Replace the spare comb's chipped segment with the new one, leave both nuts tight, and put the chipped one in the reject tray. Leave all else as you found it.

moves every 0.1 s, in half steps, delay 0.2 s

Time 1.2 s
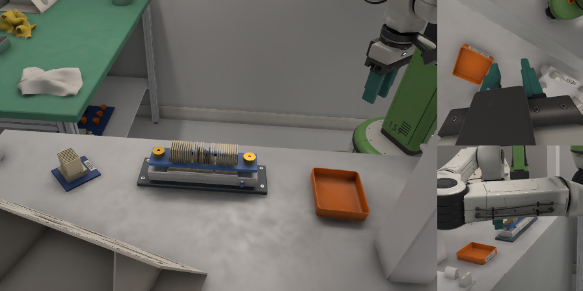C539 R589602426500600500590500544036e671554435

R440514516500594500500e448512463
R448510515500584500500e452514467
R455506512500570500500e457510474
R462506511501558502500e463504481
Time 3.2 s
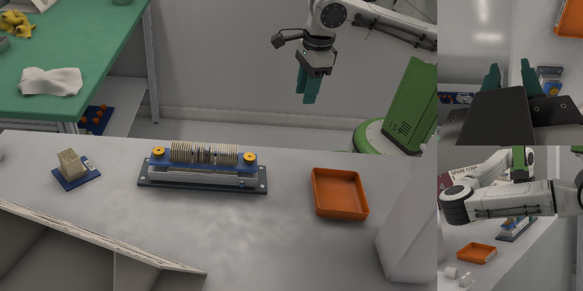C539 R556609435500600500519500402036e634568418

Re498520501
Re494532502
hold
hold
hold
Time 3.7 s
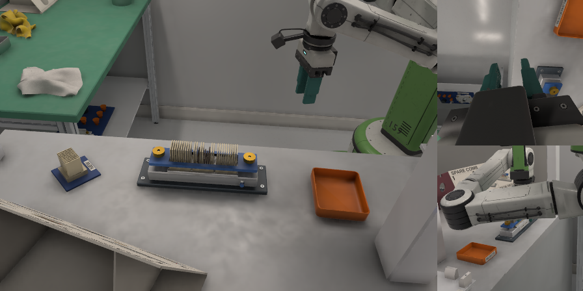C539 R556609435500600500519500402036e633573419

B501500500
B505499502
B511497505
B517496508
B522495510
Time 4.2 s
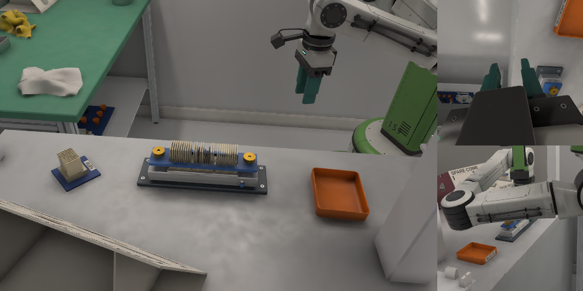C539 R554609433500600500520500402036e632572418

B528493512
B533492515
B536492517
B538491517
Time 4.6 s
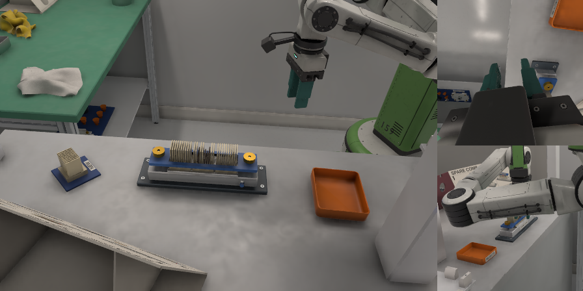C539 R547609428500600500523500403036e624572414

B540490518
B541490519
B541491518
B539491517
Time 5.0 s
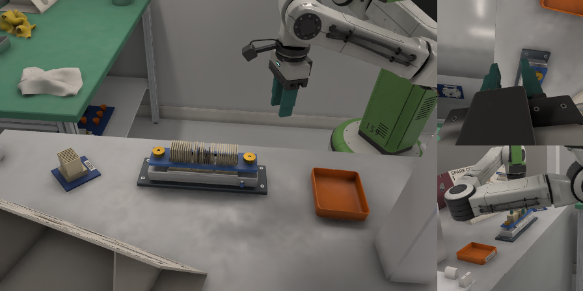C539 R536609418500600500528500404036e614572408

B536492516
B533493515
B528493513
B522494510
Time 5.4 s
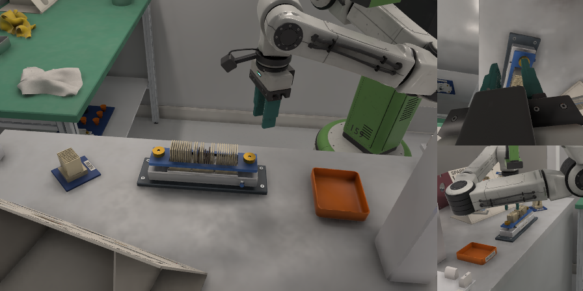C539 R526609407500600500533500406036e604572402

B517496507
B511498505
hold
hold
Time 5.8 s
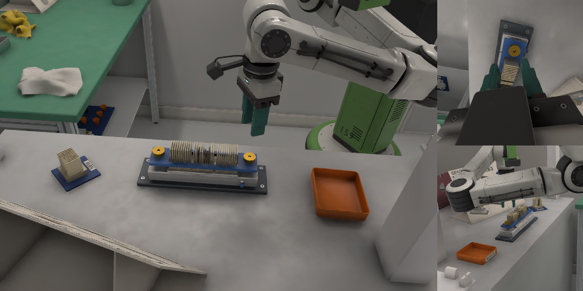C539 R521609401500600500536500407036e600572398

hold
R500502500
R503512497500498500500e510490502
R505526493500496500500e517480504
